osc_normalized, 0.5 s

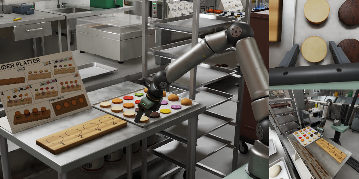R 628 56 20, 46 6 -88, 14 -99 0, 66. Camera -555 1243 725, 68 -66 -32, -69 -72 0

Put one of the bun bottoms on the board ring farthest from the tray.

[-0.001, 0.000, 0.050, 0.000, 0.000, 0.007, 0.06]
